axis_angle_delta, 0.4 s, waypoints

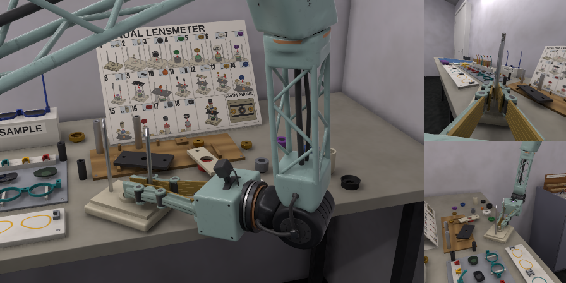R 653 293 55, -34 93 -10, 94 35 0, 12. Base. Camera 194 -435 547, 61 67 -42, 74 -67 -1

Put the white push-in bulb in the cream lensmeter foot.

position: 0.0 0.0 0.0; rotation: -0.69 0.72 -0.08 0.3; gripper: 4.0
base: 0.0 0.0 0.0
